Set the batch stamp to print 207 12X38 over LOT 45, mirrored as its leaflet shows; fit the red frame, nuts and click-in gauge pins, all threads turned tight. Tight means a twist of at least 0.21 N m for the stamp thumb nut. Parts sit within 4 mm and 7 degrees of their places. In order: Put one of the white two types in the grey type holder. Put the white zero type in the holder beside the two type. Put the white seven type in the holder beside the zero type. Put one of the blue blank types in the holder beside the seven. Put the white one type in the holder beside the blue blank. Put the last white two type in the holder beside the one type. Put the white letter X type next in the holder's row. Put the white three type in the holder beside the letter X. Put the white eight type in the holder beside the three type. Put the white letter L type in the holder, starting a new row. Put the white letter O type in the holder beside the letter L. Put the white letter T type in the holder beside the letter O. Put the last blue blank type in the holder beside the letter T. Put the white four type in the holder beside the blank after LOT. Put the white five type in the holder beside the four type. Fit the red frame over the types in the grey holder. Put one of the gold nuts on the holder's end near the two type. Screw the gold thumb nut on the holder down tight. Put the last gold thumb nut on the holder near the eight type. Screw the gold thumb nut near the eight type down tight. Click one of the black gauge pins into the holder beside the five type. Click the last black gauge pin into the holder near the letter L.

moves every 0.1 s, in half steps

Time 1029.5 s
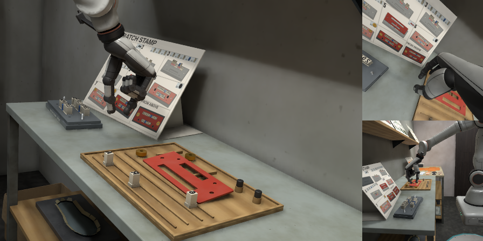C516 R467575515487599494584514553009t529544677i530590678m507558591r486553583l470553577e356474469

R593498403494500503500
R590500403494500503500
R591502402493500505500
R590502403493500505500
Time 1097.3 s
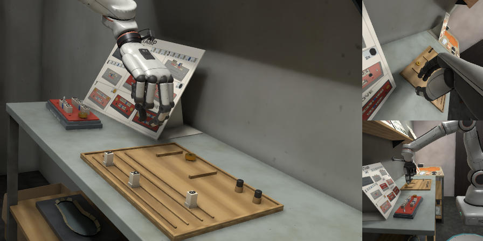C516 R489579513501600499573499431029t521541677i534592678m509592678r486557593l470555585e379477482

R607510432498492496500
R603514437500494494500
R593520441500494494500
R560532463
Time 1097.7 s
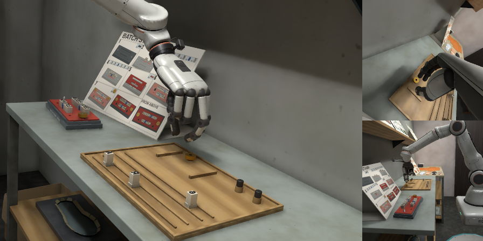C516 R512583499501600499576499435029t521541677i534592678m509592678r486557593l470555585e392482483

R525538485
R506524497
hold
hold
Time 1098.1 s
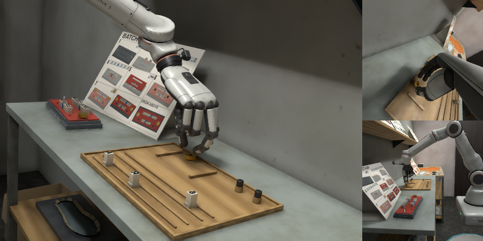C516 R515588497502600499577497436029t521541677i534592678m509592678r486557593l470555585e395484483

hold
hold
hold
R497500500
R496500499
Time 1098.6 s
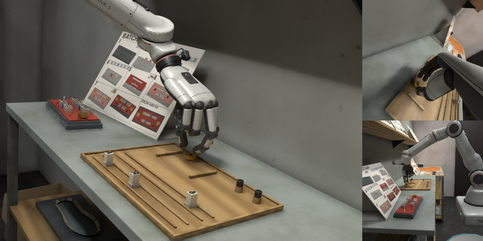C516 R515588497503600498577497436029t521541677i534592678m509592678r486557593l470555585e395483483

hold
hold
hold
R499512499
